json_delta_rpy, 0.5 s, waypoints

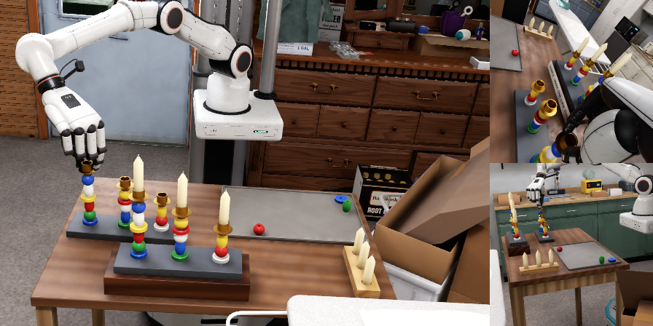R 625 -407 202, 0 6 -100, 71 70 4, 7, tips 12 46 177, 28 85 178, 9 64 99, -14 59 88, -31 58 80. Camera 1935 -219 874, -88 14 -45, 12 99 8

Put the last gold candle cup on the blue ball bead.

{"arm": {"position": {"x": 0.5, "y": 0.1, "z": -0.6}, "grip": 0.10, "thumb": {"thumb_x": 7.8, "thumb_y": -5.3, "thumb_z": -0.4}, "index": {"index_x": -6.0, "index_y": 7.1, "index_z": -0.1}, "middle": {"middle_x": 0.0, "middle_y": -0.1, "middle_z": -0.9}, "ring": {"ring_x": -0.1, "ring_y": 0.1, "ring_z": 0.0}, "little": {"little_x": 0.5, "little_y": 0.0, "little_z": 0.1}}}
